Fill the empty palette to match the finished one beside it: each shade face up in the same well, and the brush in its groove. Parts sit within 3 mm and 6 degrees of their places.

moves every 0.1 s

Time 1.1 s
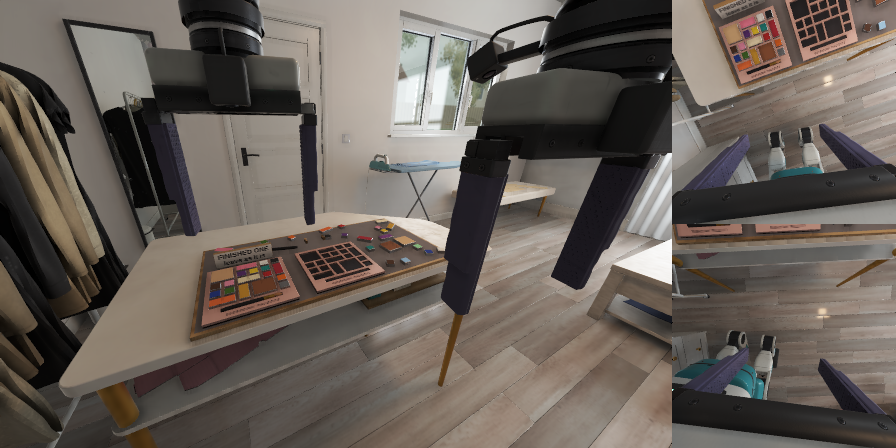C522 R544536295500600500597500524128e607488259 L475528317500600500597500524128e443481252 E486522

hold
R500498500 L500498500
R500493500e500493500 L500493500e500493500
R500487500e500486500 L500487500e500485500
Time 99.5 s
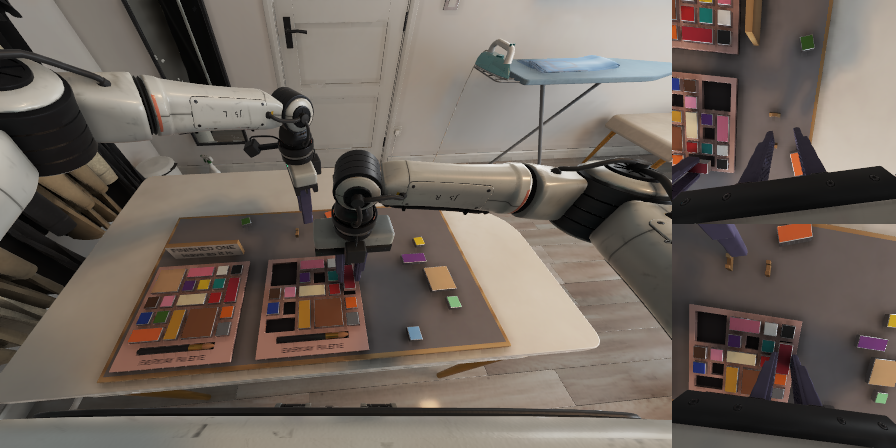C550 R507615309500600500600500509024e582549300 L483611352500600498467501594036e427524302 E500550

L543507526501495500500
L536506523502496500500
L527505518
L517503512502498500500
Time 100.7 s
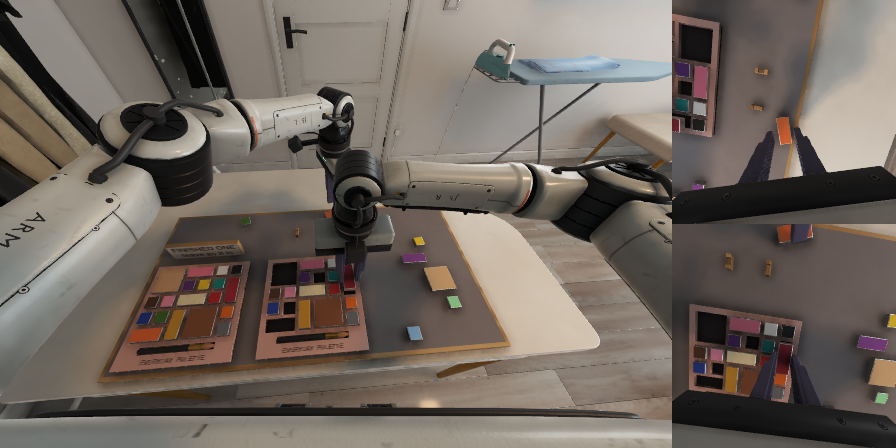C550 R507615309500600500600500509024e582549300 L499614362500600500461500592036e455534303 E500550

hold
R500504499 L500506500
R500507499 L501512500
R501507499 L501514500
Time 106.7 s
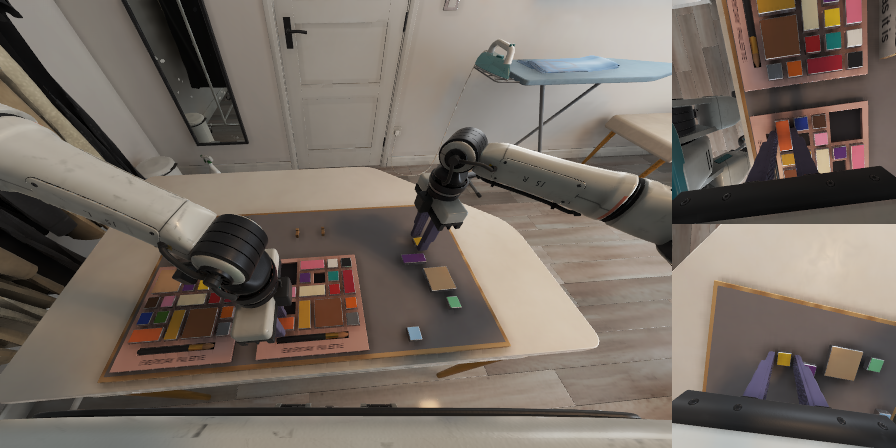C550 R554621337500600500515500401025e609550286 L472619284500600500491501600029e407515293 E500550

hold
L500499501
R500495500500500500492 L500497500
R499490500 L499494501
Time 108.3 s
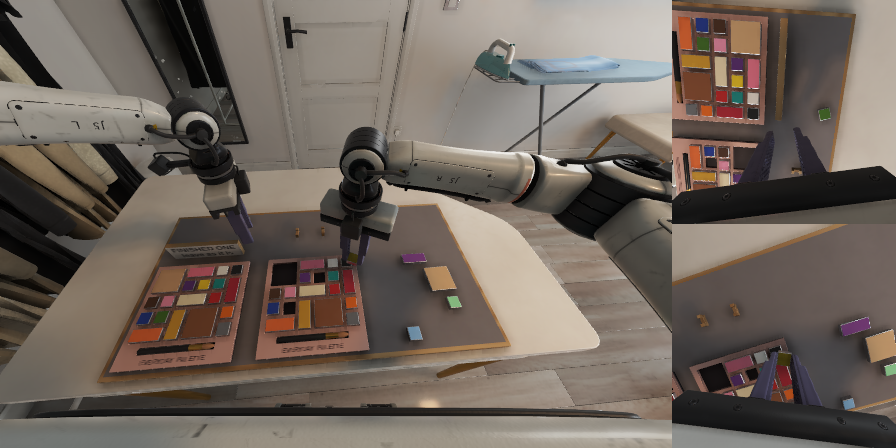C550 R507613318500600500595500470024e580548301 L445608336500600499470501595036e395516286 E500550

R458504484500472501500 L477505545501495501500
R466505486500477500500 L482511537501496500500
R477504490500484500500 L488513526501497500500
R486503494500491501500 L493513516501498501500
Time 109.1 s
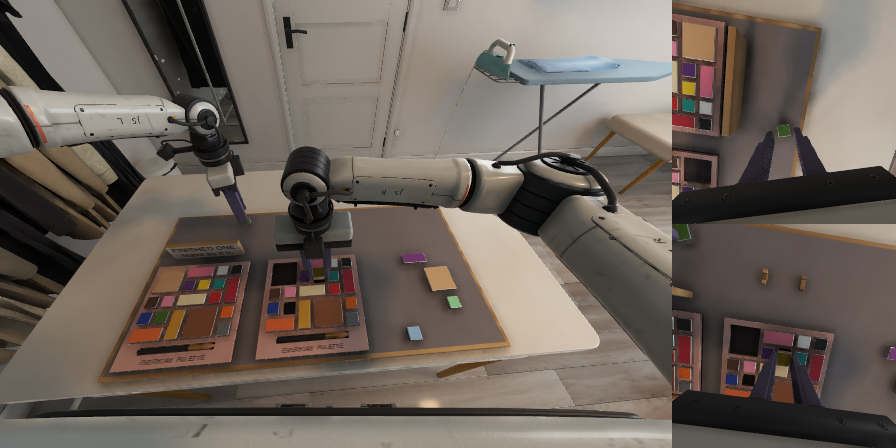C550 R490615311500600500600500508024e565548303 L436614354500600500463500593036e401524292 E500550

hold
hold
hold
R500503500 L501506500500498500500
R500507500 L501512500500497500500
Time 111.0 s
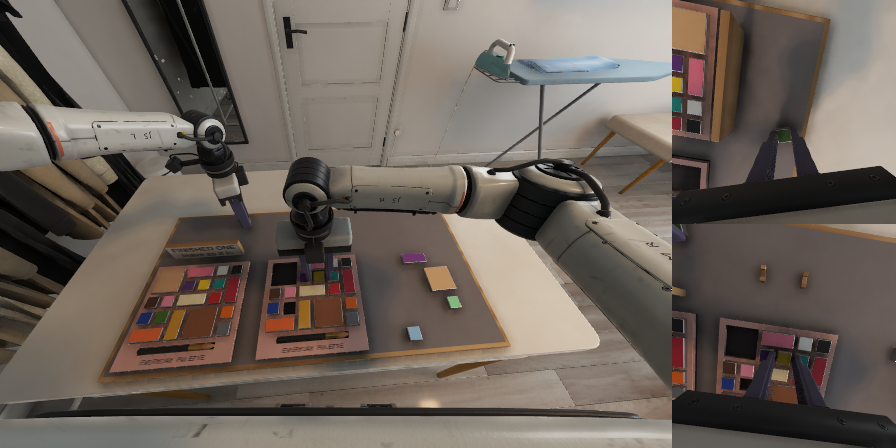C550 R490619311500600500600500508032e565550303 L436621354500600500461500592024e401527293 E500550

R500495500 L505482493500501500493e497486496
R503491500 L510478486500502500500
R509486500 L515486476500503500500
R517486500500499500537 L520494467500505500500
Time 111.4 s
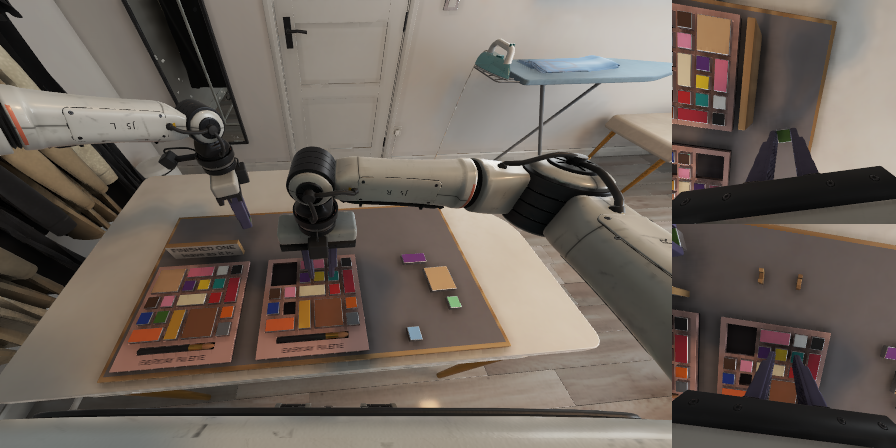C550 R493614311500600500600500508032e567548303 L442614346500600501464499593024e399521291 E500550

R527490500 L526496460499506500500
R538494500 L529496454499507500500
R547495500 L532497451499508500500e499488496
R553496500 L533499449499508499500e504488499
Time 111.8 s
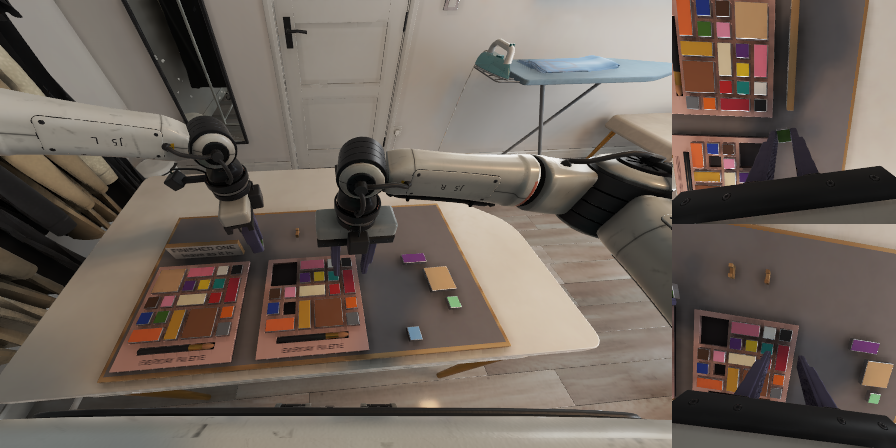C550 R511611311499600500600501509059e583546300 L455613326499600501475499597024e397516288 E500550

R556498500 L533500449499507499500
R558500500500499499500 L531502450499507500500
R558501499 L530504452499507500500
R557502499 L528504457499507499500
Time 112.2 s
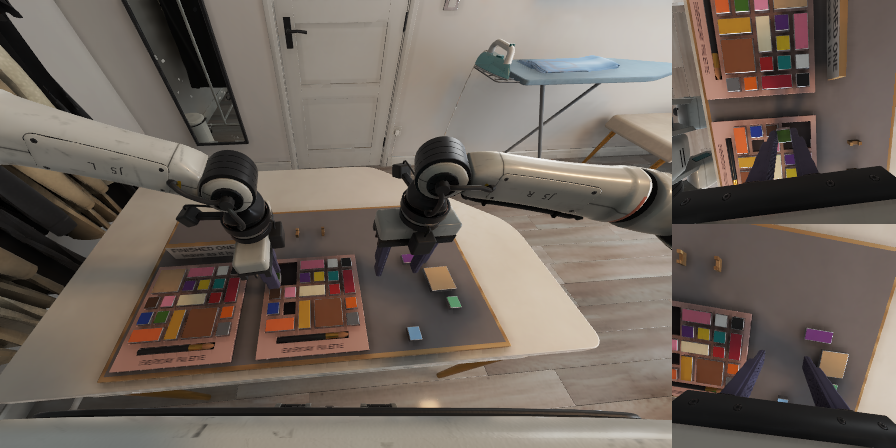C550 R536611311499600501599500510069e605545290 L468614304500600501485499599024e402513290 E500550

R555503500 L523504464499506499500
R549504500 L517504473499504500500e517497508
R541505500499499499500 L512503482500503500500
R531505500 L507501490
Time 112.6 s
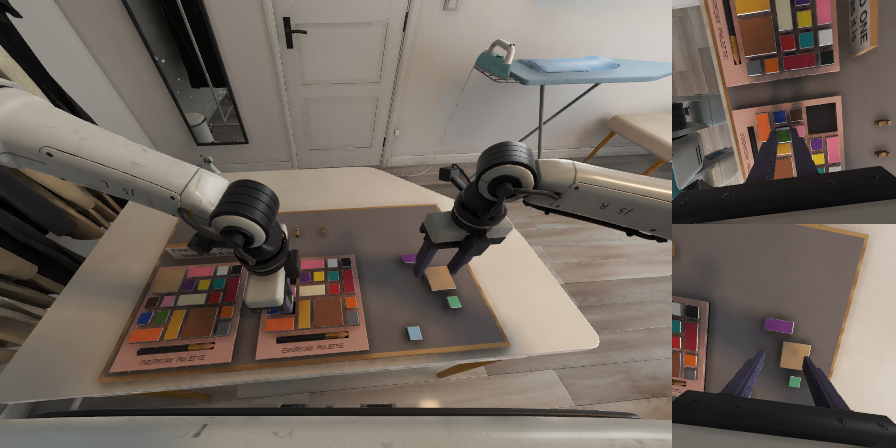C550 R556613311500600500599500511069e621544275 L475615294500600500492499600024e409512293 E500550

R520504500 L502501496
R511503500
hold
hold
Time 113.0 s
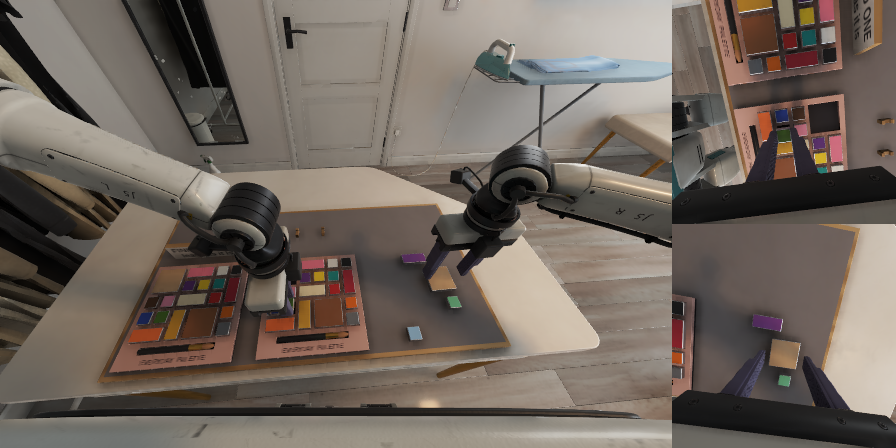C550 R560614311500600500599500511069e624544271 L475615293500600500492500600024e409512294 E500550

hold
hold
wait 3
R500506500 L500503500
R500512500 L500507500
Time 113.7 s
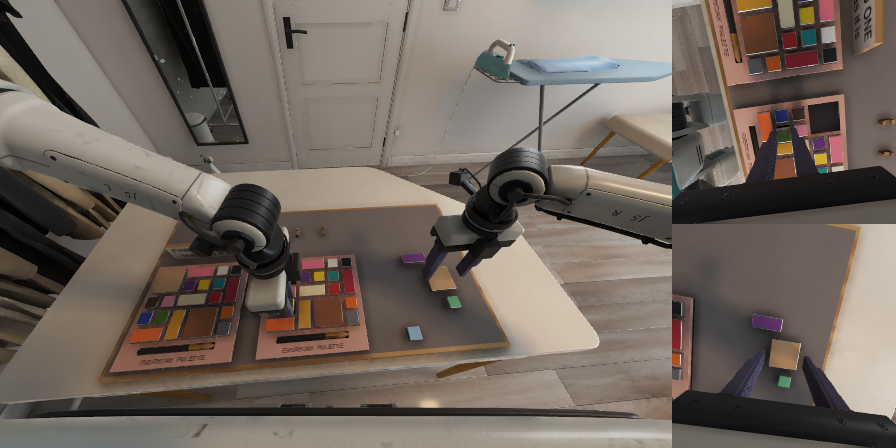C550 R560616311500600500599500511069e624544271 L475616293500600500492500600024e409512294 E500550

R501515500 L501508500
R500513500 L500506500
R500509500 L500504500
R500506500 L500503500
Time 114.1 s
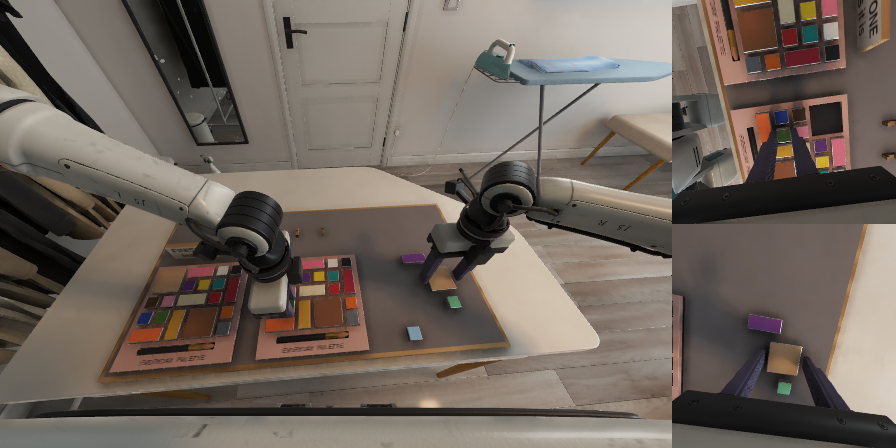C550 R560621311500600500599500511069e623546271 L475619293500600500491500600024e410514295 E500550

L500502500
hold
hold
R500500500500500500482 L500500500500500500510
L500500500500500500508
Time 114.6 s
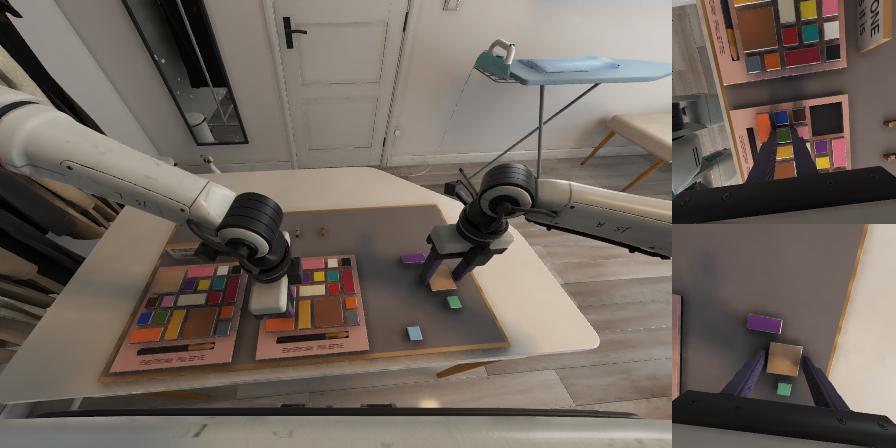C550 R560621311500600500599500511068e623547271 L475619293500600500491500600024e410514295 E500550

hold
hold
hold
R500500500500500500493
R499498500
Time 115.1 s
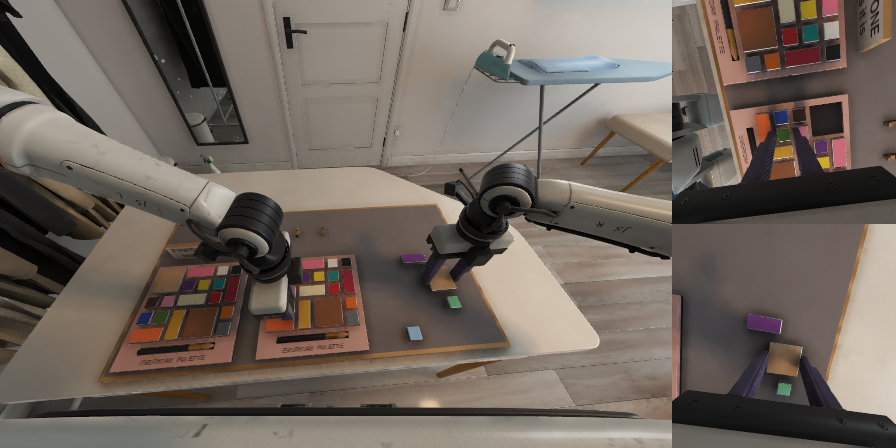C550 R560621311500600500599500511057e623547271 L475619293500600500491500600032e410514295 E500550

R494488500 L500497500
R487478500 L500494500
R475482500 L495492500500502500500
R465491501e479498526 L489491500500505500523
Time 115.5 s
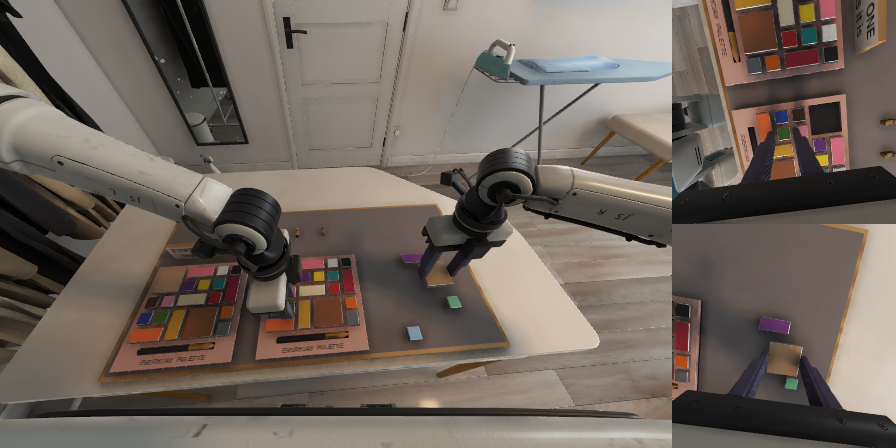C550 R554615311500600500599500511057e620545276 L474617293500600500493500600032e409513294 E500550

R454495502 L480486500500509500500
R445495502 L471481500499513500500
R439496502501501501500 L463477500499517500500e460490469
R437497502 L456474500500519501500
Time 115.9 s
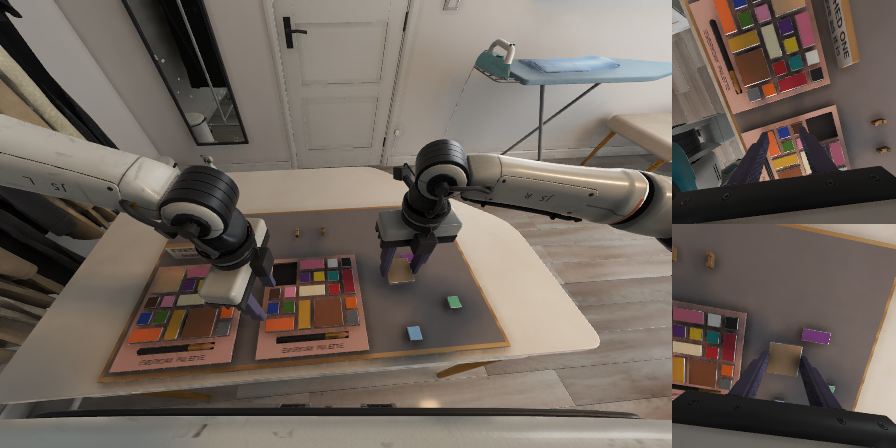C550 R531613312501600500599499510057e603546291 L463609293500600500512500599055e395509284 E500550

R436499502 L452474499500521501500
R436500502 L449477499500523500500
R436501502 L450482499500522500500e459523450
R436502502500501501500 L453486499499521501500e468526456
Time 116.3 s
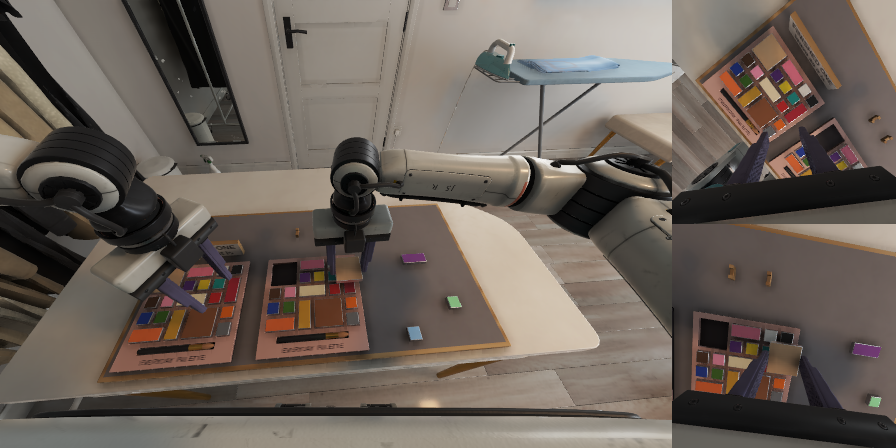C550 R503613312501600500600499510057e577547302 L441598293501600501543499590055e374514262 E500550

R439503502 L459491500499518502500
R443504502 L467495501500514502500
R450504502 L477498500500510501500
R459503502501500501500 L485499500500507501500
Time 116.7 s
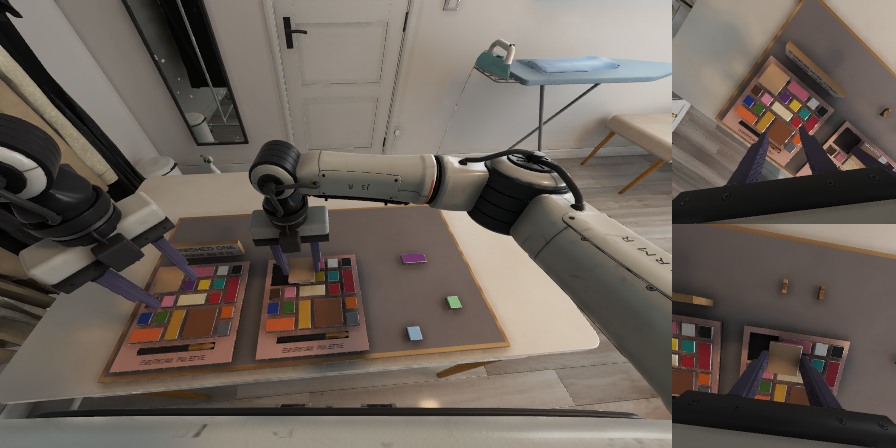C550 R478614313501600499600499509057e552548303 L427596293501600500562499578055e367523248 E500550

R472503502
R483502502 L498500501
R493501501
R498501501
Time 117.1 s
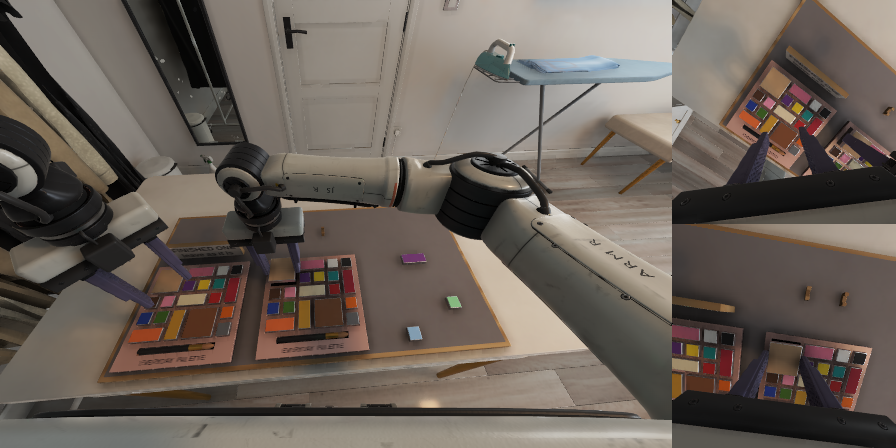C550 R469615313500600500600500509057e544548302 L425596293500600500565500576055e366524247 E500550

hold
hold
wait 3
R500503500
R500506500
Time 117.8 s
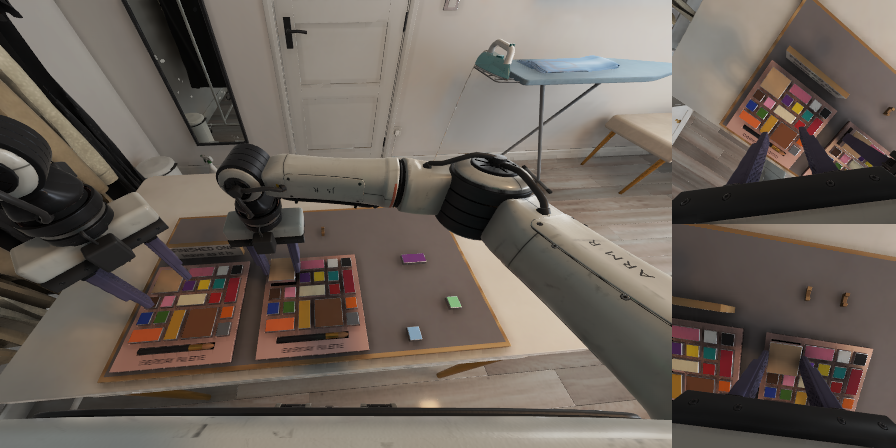C550 R469616313500600500600500509057e544548302 L425596293500600500564500576055e366524247 E500550

R500507500
R500506500500501500500
R500505500
R500503500
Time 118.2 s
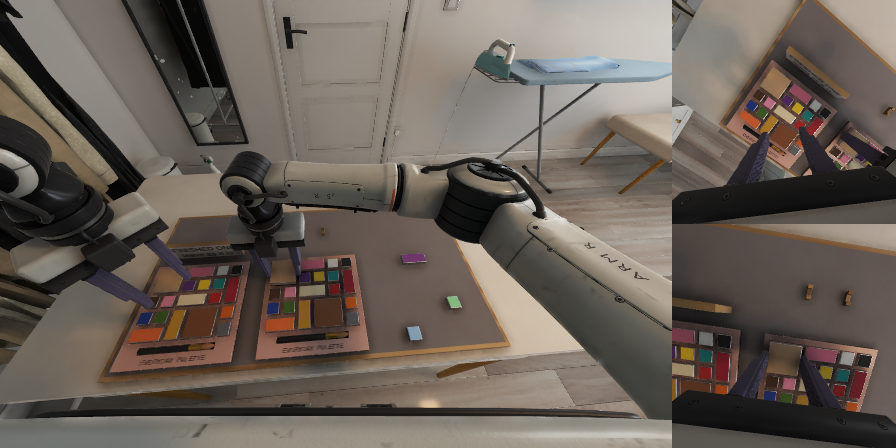C550 R469619314500600500600500508057e544549301 L425596293500600500564500576055e366524247 E500550

hold
R500501500
hold
hold
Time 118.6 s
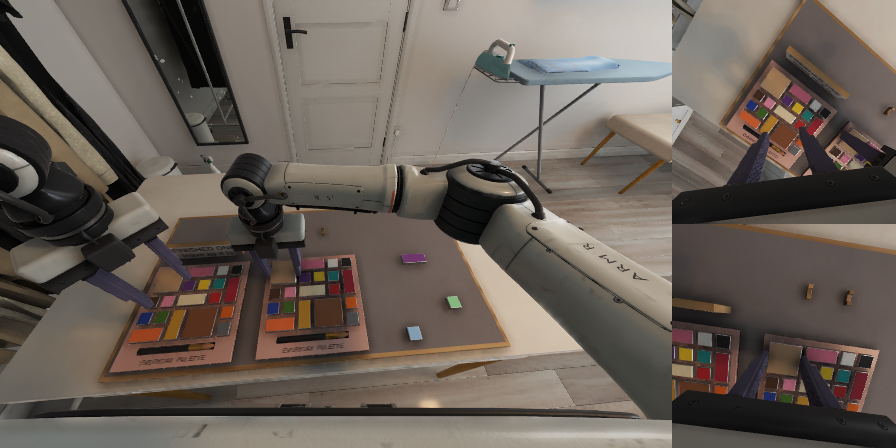C550 R469619314500600500600500508057e544550301 L425596293500600500564500576055e366524247 E500550

hold
R500499500500500500510
R500499500500500500508
hold
hold
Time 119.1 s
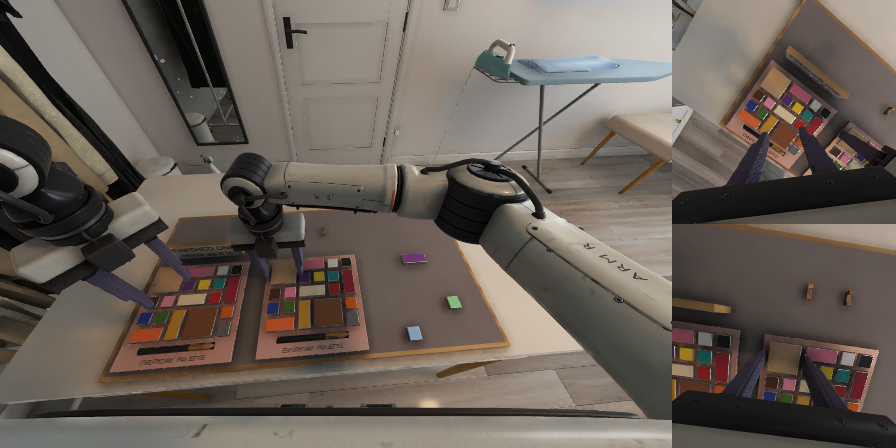C550 R469619314500600500600500508065e544549301 L425596293500600500564500576055e366524247 E500550

hold
R500497500
R501495500
R505494500
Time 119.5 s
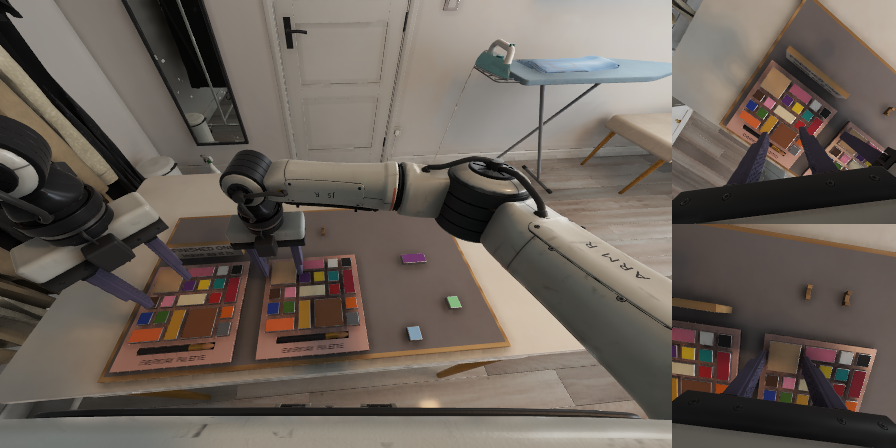C550 R470618313500600500600500508065e544549301 L425596293500600500564500577055e366524247 E500550

R512493501500500500523
R522489502
R531486503
R540483504
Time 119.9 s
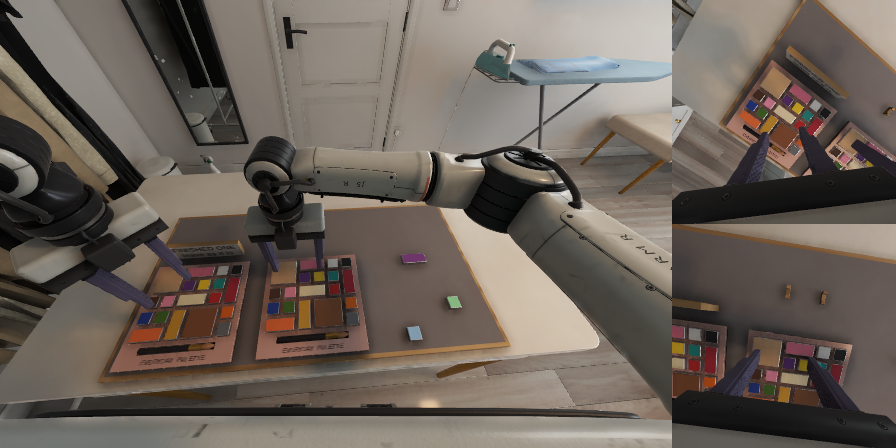C550 R481612315500600501600500508088e553547303 L425596293500600500564500577055e366524247 E500550

R547481504
R552480504
R555480504
R556482504
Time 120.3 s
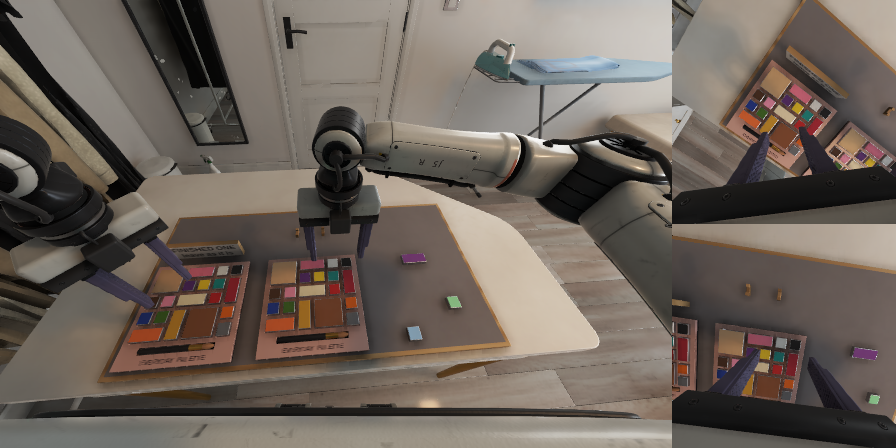C550 R504603317499600501600501508088e575543303 L425596293500600500564500577055e366524247 E500550

R556484504
R556486505
R556488505
R553491504
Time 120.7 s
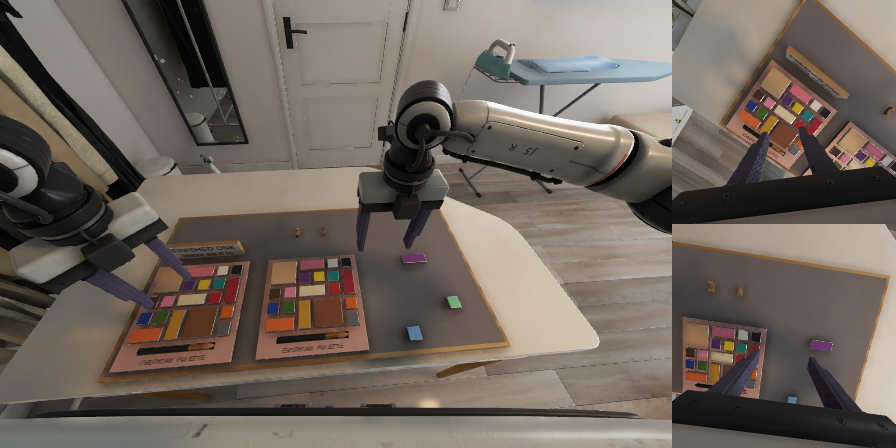C550 R528598319499600501600501508088e597540295 L425596293500600500564500576055e366524247 E500550

R550493504
R543495504
R535497503
R524499501
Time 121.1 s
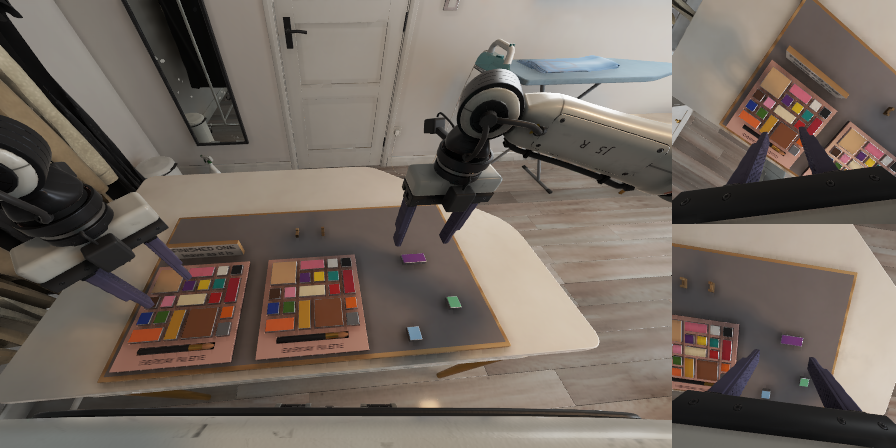C550 R545596320499600500600501508088e611539286 L425596293500600500564500577055e366524247 E500550

R515500501
R507500501
hold
R500500500
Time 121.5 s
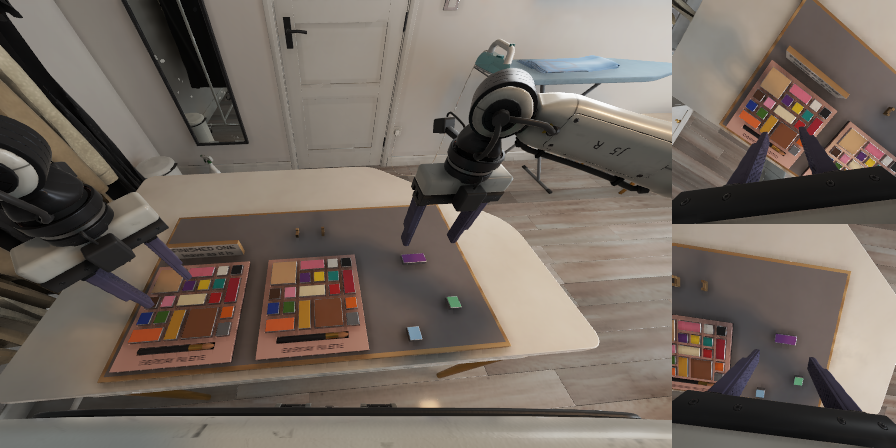C550 R548596320500600500600500508088e613539284 L425596293500600500564500576055e366524247 E500550

hold
hold
hold
hold
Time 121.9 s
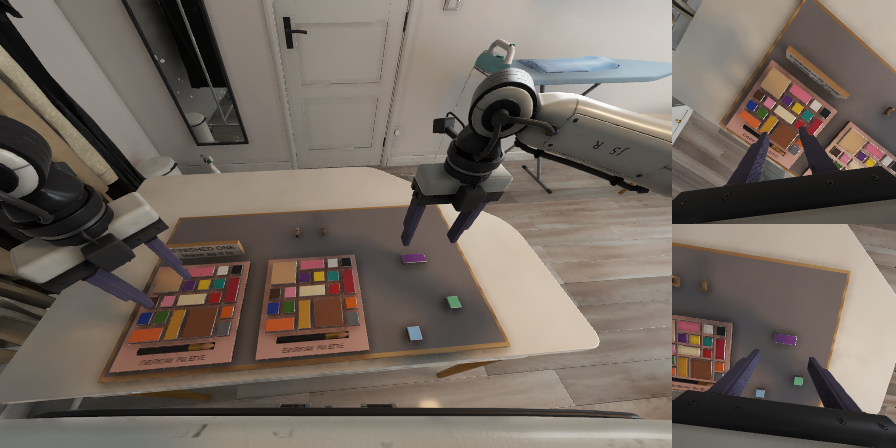C550 R548596320500600500600500508088e613539284 L425596293500600500564500576055e366524247 E500550

hold
hold
hold
hold
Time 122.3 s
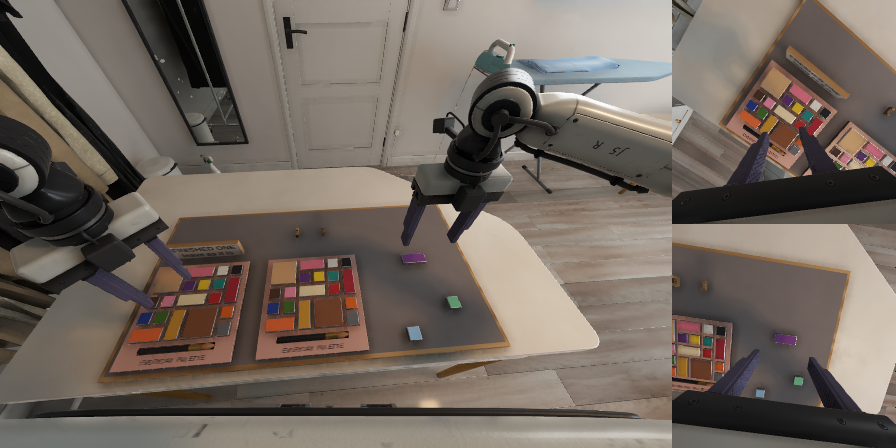C550 R548596320500600500600500508088e613539284 L425596293500600500564500576055e366524247 E500550

done
